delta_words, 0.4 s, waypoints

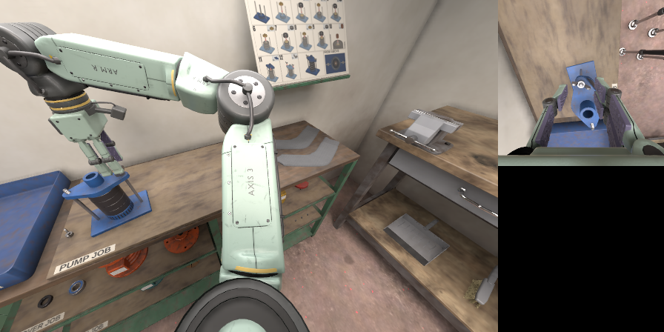R -359 287 333, 0 100 0, 33 0 -94, 46. Base. Camera 486, 0 67 74, 100 0 0

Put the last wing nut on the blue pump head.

R left 1 up 13 tipaway 0 B500500500
